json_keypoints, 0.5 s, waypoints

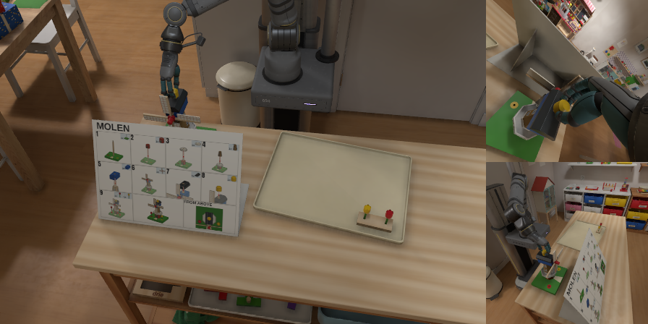R 408 -288 239, -1 1 -100, 98 -19 -1, 18, tips 12 25 104, 21 56 105, 5 56 106. Base. Camera 1363 127 1055, -65 -15 -75, -17 98 -5
{"arm": {"points": [408.8, -289.1, 358.6, 388.9, -284.6, 238.8, 426.6, -291.9, 238.4], "thumb": [12.3, 24.9, 104.1], "index": [20.6, 56.3, 105.4], "middle": [5.0, 55.6, 105.5]}, "base": [0.0, 0.0, 0.000]}

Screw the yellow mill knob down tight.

{"arm": {"points": [408.2, -289.3, 358.0, 404.1, -278.5, 238.0, 411.2, -300.0, 238.0], "thumb": [12.9, 34.4, 101.4], "index": [18.8, 49.9, 103.5], "middle": [5.0, 50.3, 103.3]}, "base": [-0.1, 0.0, 0.000]}
